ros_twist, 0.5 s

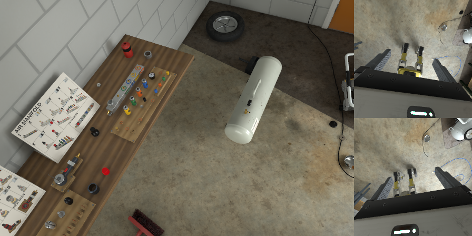R 484 -247 1204, 0 0 -100, 0 -100 0, 110. L 398 68 1217, 0 0 -100, 0 -100 0, 110. Base. Camera 643 823 2234, 45 -24 -86, -64 -76 -12

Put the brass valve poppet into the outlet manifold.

right_twist: {linear: {x: 0.000, y: 0.000, z: 0.000}, angular: {x: 0.00, y: 0.00, z: 0.00}}
right_gripper: {position: 0.110}
left_twist: {linear: {x: 0.000, y: 0.000, z: 0.000}, angular: {x: 0.00, y: 0.00, z: 0.00}}
left_gripper: {position: 0.110}
cmd_vel: {linear: {x: 0.137, y: 0.002}, angular: {z: 0.067}}
